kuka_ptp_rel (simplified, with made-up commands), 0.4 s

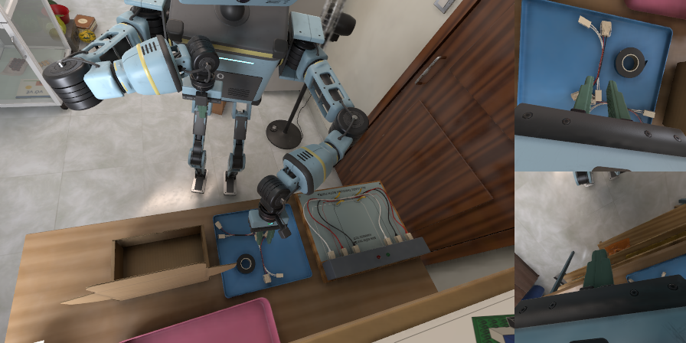R joints 117 22 -73 133 103 -102 112, 292 -63 246, 0 0 -100, 0 100 0, 0. L joints 113 27 -101 81 68 -69 -110, 649 168 85, 37 6 -93, 17 -99 0, 22. Torso joints 415. Base. Camera 865 -6 860, -51 17 -84, 1 98 19

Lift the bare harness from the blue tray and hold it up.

R: PTP_REL {A1 0.03, A2 -0.03, A3 0.01, A4 0.07, A5 0.03, A6 0.01, A7 0.10}
R: GRIP(0.4)
L: PTP_REL {A1 -3.93, A2 -2.67, A3 -0.30, A4 -7.15, A5 -1.40, A6 3.80, A7 -2.20}
